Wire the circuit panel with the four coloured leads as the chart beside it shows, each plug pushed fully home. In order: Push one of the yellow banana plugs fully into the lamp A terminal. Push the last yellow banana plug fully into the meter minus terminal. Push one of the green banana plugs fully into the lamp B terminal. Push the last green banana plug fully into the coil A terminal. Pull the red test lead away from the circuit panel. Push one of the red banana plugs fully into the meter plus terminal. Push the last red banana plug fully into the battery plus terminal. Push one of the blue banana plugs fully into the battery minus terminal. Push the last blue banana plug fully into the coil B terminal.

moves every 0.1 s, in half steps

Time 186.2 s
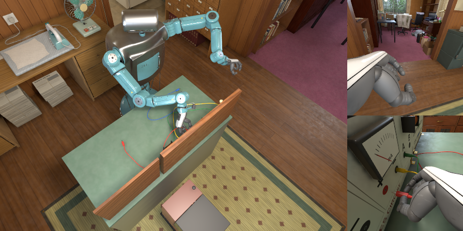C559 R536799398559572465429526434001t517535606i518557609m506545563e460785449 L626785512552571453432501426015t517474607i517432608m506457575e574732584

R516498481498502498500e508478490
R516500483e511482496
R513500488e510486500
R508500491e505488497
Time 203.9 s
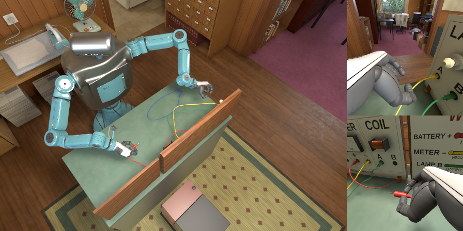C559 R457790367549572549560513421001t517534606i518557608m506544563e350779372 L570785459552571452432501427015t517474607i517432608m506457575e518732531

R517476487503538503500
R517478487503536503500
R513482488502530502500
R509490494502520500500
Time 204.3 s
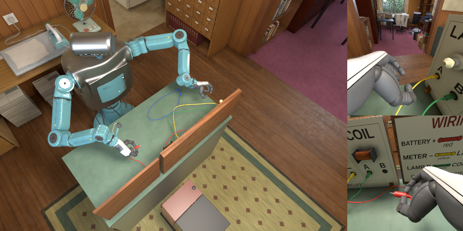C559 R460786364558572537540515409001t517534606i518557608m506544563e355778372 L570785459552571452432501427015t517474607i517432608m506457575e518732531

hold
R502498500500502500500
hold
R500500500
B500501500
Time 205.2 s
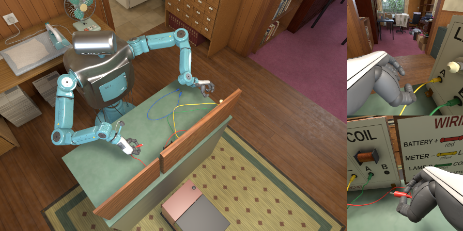C559 R465786367560572537538515409001t517534606i518557608m506544563e360778376 L573785462552571452432501427015t517474607i517432608m506457575e522732535

B500538501
B500545501
B500552501
B500558501
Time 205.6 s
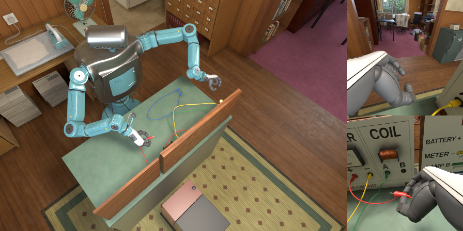C559 R480786381559572537538515409001t517534606i518557608m506544563e374778389 L588785476552571453432501427015t517474607i517432608m506457575e536732549

B500562501
B500564501
B501566501
B501568501
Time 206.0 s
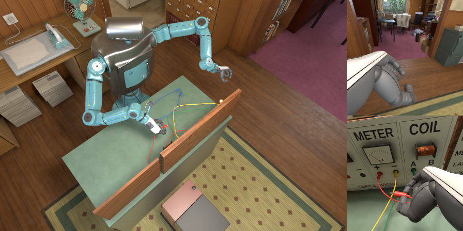C559 R501786401559572537538515409001t517534606i518557608m506544563e396778408 L609785497552571453432501427015t517474607i517432608m506457575e557732569

B500567501
B500565501
B500563501
B500559501
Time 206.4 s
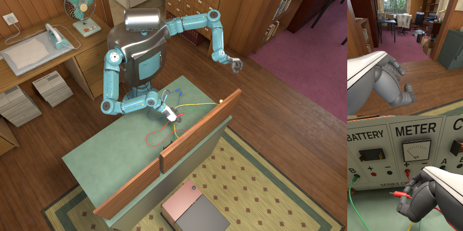C559 R523786421559572537539515409001t517534606i518557608m506544563e418778428 L631785517552571453432501426015t517474607i517432608m506457575e579732590

B500554501
B500548501
B500541500
B500533500
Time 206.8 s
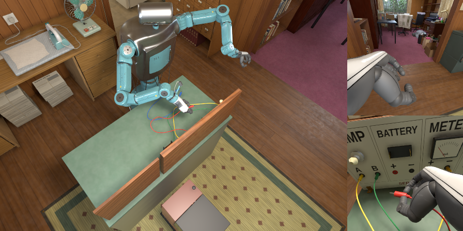C559 R540786437559572537539515409001t517534606i518557608m506544563e435778444 L648785533552571453432501426015t517474607i517432608m506457575e595732605

B500525501
B500516501
B500507500
hold
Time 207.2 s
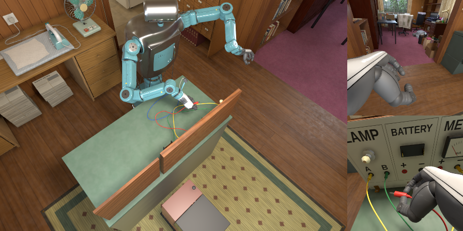C559 R546786442559572537539515409001t517534606i518557608m506544563e441778449 L654785539552571453432501426015t517474607i517432608m506457575e601732611

hold
hold
hold
hold
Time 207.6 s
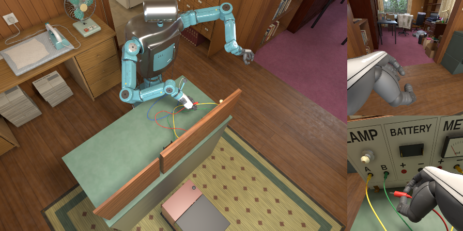C559 R546786442559572537539515409001t517534606i518557608m506544563e440778449 L653785538552571453432501426015t517474607i517432608m506457575e600732610

hold
R502502498500504500500
R502504498500510500500
R507508495502520500500
R512512492503530503500
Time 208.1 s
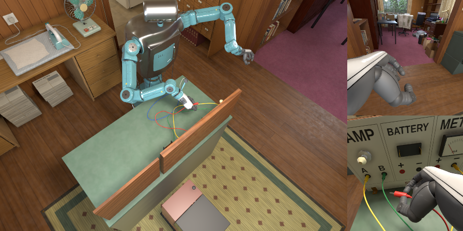C559 R546787441562572533532516406001t517534606i518557608m506544563e442779449 L653785538552571453432501426015t517474607i517432608m506457575e600732610

R514514491503536503500
R515514489502538500500
R515516489504540501500
R515516489504540501500
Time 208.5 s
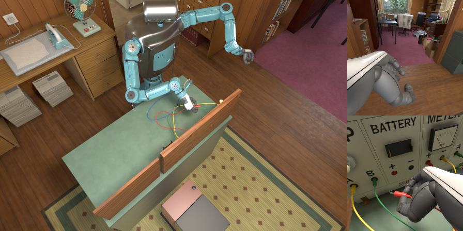C559 R550790438568572517505519402001t517534606i518557608m506544563e449782452 L653785538552571453432501426015t517474607i517432608m506457575e600732610

R517514489504540501500
R517514487503540503500
R519514486504540501500e550500515
R519516486504540501500
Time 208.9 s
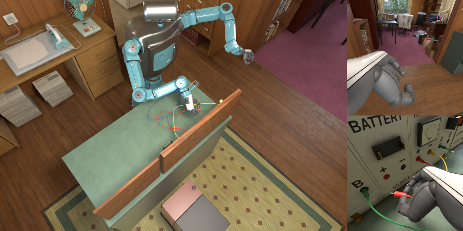C559 R553793435570572499476522405001t517534606i518557608m506544563e460784455 L653785538552571453433501426015t517474607i517432608m506457575e600732610

R519516486504538501500
R520514484502538500500
R520514482502540498500
R523514480504540499500
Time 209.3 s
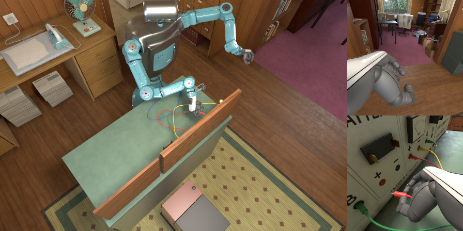C559 R558796430567572481450524417001t517534606i518557608m506544563e471783460 L653785538552571453433501426015t517474607i517432608m506457575e600732610

R525512479504538499500
R523510480502534498500
R515506485502524500500
R510504492500514500500
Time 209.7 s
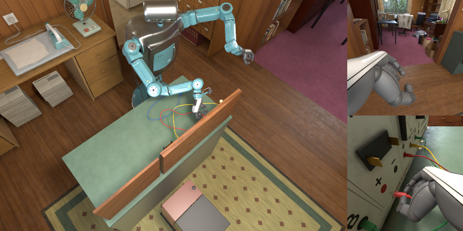C559 R562798426561572467432526432001t517534606i518556608m506544563e482780465 L653785538552571453433501426015t517474607i517432608m506457575e600732610

hold
hold
hold
R504504491498506498500
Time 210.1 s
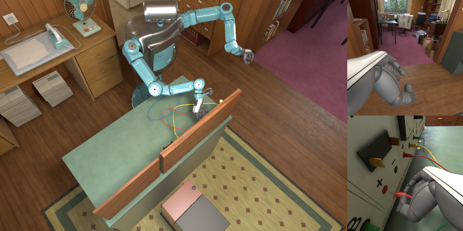C559 R562798425560572465430526433001t517534606i518556608m506544563e483780466 L653785538552571453432501426015t517474607i517432608m506457575e600732610

R510506484497512497500
R512504482498510498500
R514502484498506498500e514482501
R511500486
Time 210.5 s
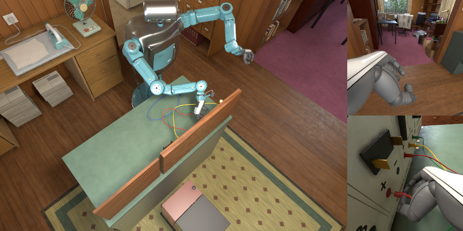C559 R565799422559570460426527438001t517534606i518556608m506544563e486777467 L653785538552571453432501426015t517474607i517432608m506457575e600732610

R508500491500500500500
R505498495
Rm500501500
Rt502507497i502493496
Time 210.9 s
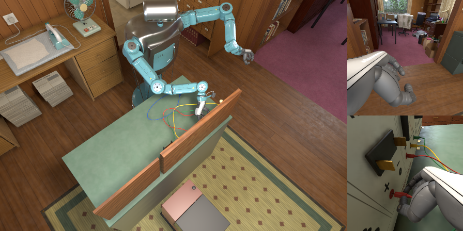C559 R566799420559570460426527438001t517534606i518557608m506544563e487776467 L653785539552571453432501426015t517474607i517432608m506457575e600732610

Rt502508497i502492496
Rt502510495i502489494
R504502499t503516492i503484490
R506502499t503519489i503481487
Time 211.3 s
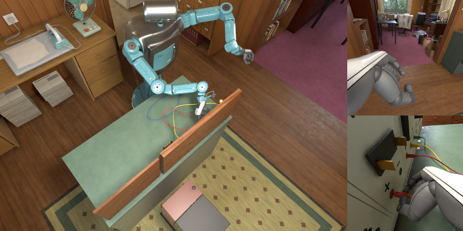C559 R566799420559570460426527438001t517535606i518556608m506545563e487776467 L653785538552571453432501426015t517474607i517432608m506457575e600732610

R509502496500502500500
R511500494502504500500
R511500494502506502500t503519489
R514500493502506502500
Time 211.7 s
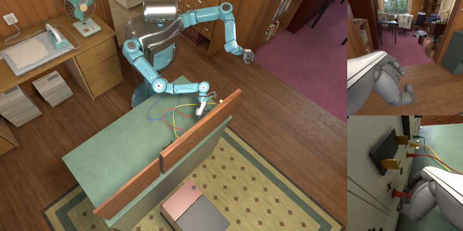C559 R567800420557571459424527440001t517535606i519557608m506545563e490774469 L653785539552571453432501426015t517474607i517432608m506457575e600732610

R517500489500506500500
R517500489502506500500
R514498491502504500500e519472506
R514498493500502500500e514474503
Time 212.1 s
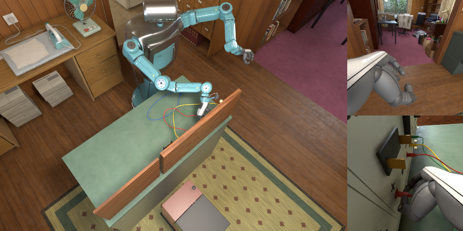C559 R568800418554572457421527445000t515536605i519557609m506545563e494770471 L653785539552571453432501426015t517474607i517432608m506457575e600732610

Re510484502
R511498494
hold
R511498494500500500500
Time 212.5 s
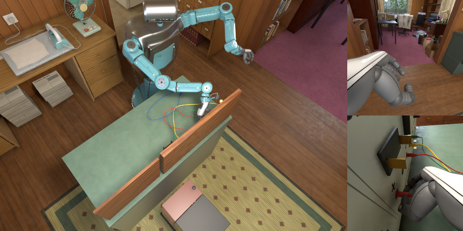C559 R568800418554572457421526445000t515536605i519557609m506545563e494769471 L653784539552571453432501426015t517474607i517432608m506457575e600732610

hold
hold
R505500497
R498502500
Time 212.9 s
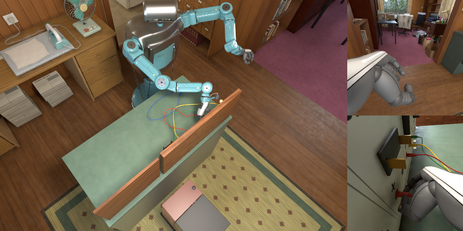C559 R568800418554572456421526445000t515536605i519557609m506545563e494769471 L653785539552571453432501426015t517474607i517432608m506457575e600732610

R498502502
hold
hold
Rt503513493i503486491
Rt501505498i501495498
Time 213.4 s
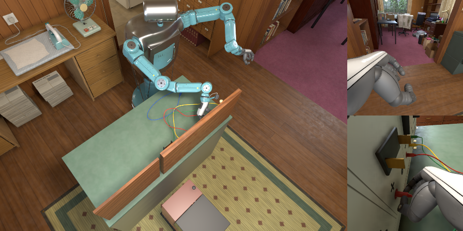C559 R568800419554572457421526445000t516536606i518557608m506545563e493770470 L653785539552571453432501426015t517474607i517432608m506457575e600732610

Rt500499500i501500500
Rt500499500i501501500
Rt500498500i500502500
Rt500497500i499502499
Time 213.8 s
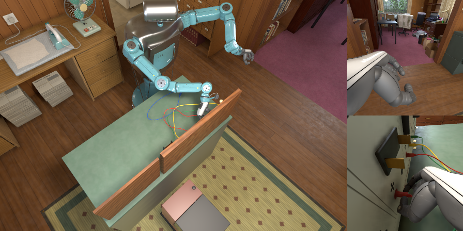C559 R568800419554572457421526445003t516534606i519559609m506545563e493770470 L653785538552571453432501426015t517474607i517432608m506457575e600732610

Rt500494500i499507499m500499502
Rt500491501i498510499m500499505
Rt501494501i499507500m500498507
Rt501498501m500499507
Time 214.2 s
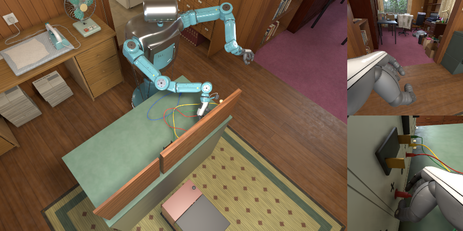C559 R568800419554572457421526445015t516525606i517568608m506543568e493770470 L653785539552571453432501426015t517474607i517432608m506457575e600732610

Rm500500508
Rm500501507
R498500498m500502506
R494496501500498500500m500502505
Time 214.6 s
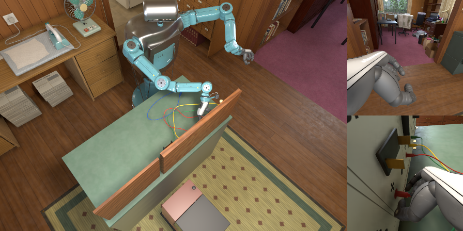C559 R568799419554572457421526445014t517526607i517568608m506543575e493769470 L653785539552571453432501426015t517474607i517432608m506457575e600732610

R489490506500496500500
R473476521500490500500
R459460538498480502500m500500499
R449460546496470501500e430532454
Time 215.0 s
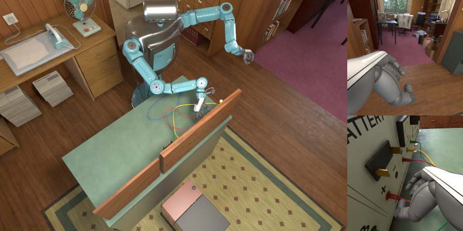C559 R562793425558572462427525436015t517526607i517568608m506544577e486774465 L653785538552571453432501426015t517474607i517432608m506457575e600732610

R449470548496464501500m500500498e427528458
R454484545497462503500m500499498e429526467
R461492541497460503500e434522474
R467502538495460503500e436520476
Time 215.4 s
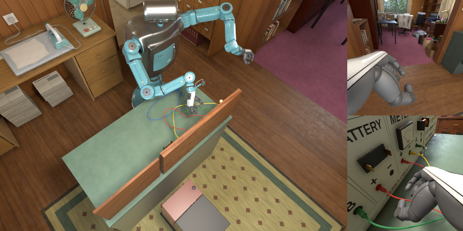C559 R552790435566572477447522418014t517526607i517568608m506543575e471780458 L653785538552571453432501426015t517474607i517432608m506457575e600732610

R472506535496460501500
R474510533496460501500
R474510533496460501500
R475514531496460501500
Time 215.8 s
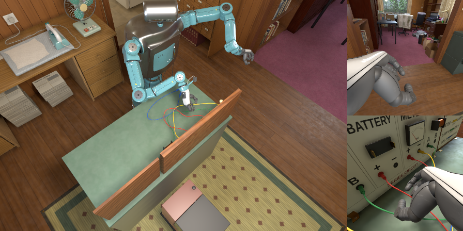C559 R547792443569572494473518405014t517526607i517568608m506543575e458783454 L653785538552571453432501426015t517474607i517432608m506457575e600733610

R477514530496460499500
R477514530496460499500e435500490
R477514530496462499500e435494490
R477516530496462499500
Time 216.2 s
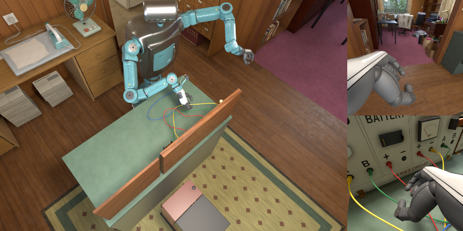C559 R542795450569572512502515401014t517526607i517568608m506543575e444784452 L653785538552571453432501426015t517474607i517432608m506457575e600732610

R477516530497460497500
R477516530497460497500
R479514530497460497500
R480514528497460497500
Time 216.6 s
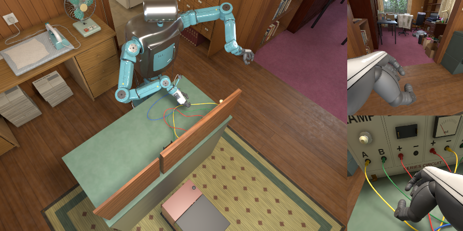C559 R537798457564571530531512406014t517526607i517568608m506543575e431782451 L653785538552571453432501426015t517474607i517432608m506457575e600732610

R478514528497462497500
R477516530497462497500
R479516530497460497500
R479516530499460496500
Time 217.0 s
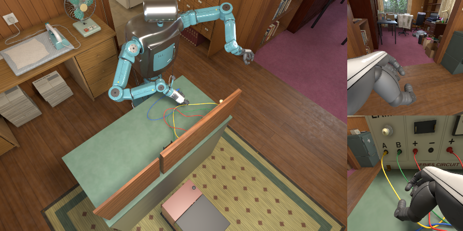C559 R532802464554571545557508418014t517526607i517568608m506543575e421779452 L653785538552571453432501426015t517474607i517432608m506457575e600732610

R480516528499460496500
R480518528498460498500
R482518529497460497500
R482522529497462495500e489480494
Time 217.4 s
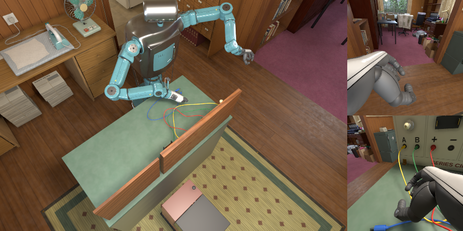C559 R528806471541570558578505438014t517526607i517568608m506543575e416775451 L653785538552571453432501426015t517474607i517432608m506457575e600732610

R484526529499462496500
R486530526499460496500
R490532527499460494500
R495538525499462496500
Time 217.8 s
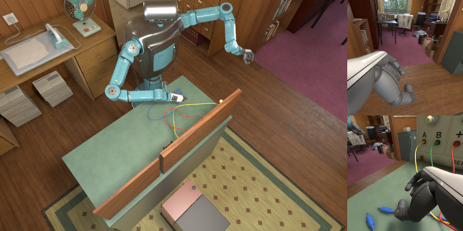C559 R524812477526570567593502462014t517526607i517568608m506543575e416774450 L653785538552571453432501426015t517474607i517432608m506457575e600733610

R497542524499466496500
R499532516500474498500
R498518508500486498500
R499506504500494498500
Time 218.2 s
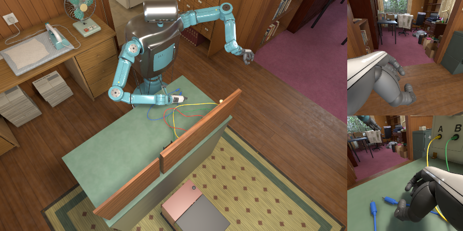C559 R524818480517569570597500477014t517526607i517568608m506543575e420778451 L653785538552571453432501426015t517474607i517432608m506457575e601733610

R500502502500498500500
hold
hold
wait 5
R500504508
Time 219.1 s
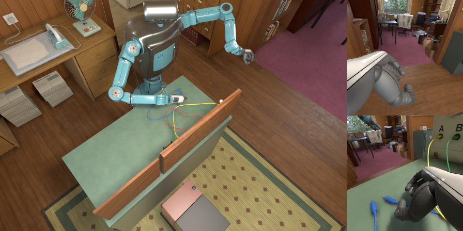C559 R524818480516569570597500478014t517526607i517568608m506543575e421778451 L653785538552571453432501426015t517474607i517432608m506457575e601733610

R504508521
R507518534500498500500
R510524541
R507528532
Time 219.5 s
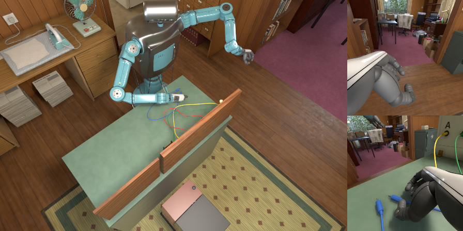C559 R525821486515569571598500479014t517526607i517568608m506543575e422781452 L653785538552571453432501426015t517474607i517432608m506457575e601733610

R504528519
R501522506
R500512502
R500506500
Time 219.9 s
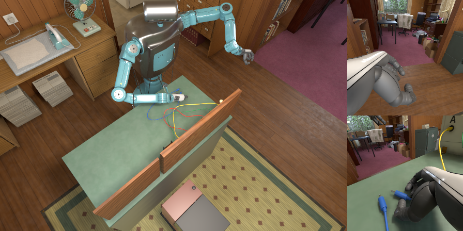C559 R525825489515569571598500479014t517526607i517568608m506543575e423783453 L653785538552571453432501426015t517474607i517432608m506457575e601733610

hold
R500504500
Ri499500500
Rt500503500i500497500
Rt500505500i500495500
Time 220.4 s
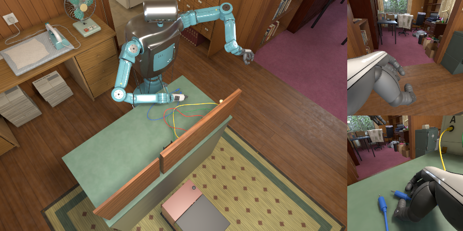C559 R526825489516569570598500479014t518526607i517567608m506543575e423783453 L653785539552571453432501426015t517474607i517432608m506457575e601733610

hold
Ri501495500
Ri501495500
Rt499502500i500495500
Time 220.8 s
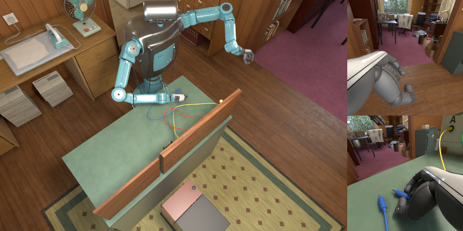C559 R526826489516569570598500479006t518531607i518561608m506543574e423783453 L653785538552571453432501426015t517474607i517432608m506457575e601733610

Rt499503500i500495500
Rt499503500i500495500
Rt500499500i501495500
Rt500502499i501497499m500500499
